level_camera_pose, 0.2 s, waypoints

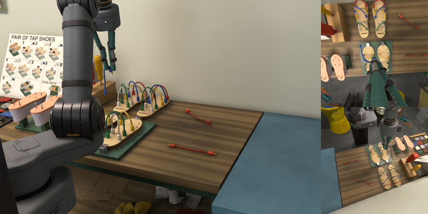R -188 364 1251, 0 99 16, 98 -4 21, 14. Base. Camera 598, -2 39 92, 100 6 0
R453591563500599516598496521014 B500500500

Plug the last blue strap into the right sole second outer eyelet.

R453598563499598518598497521000
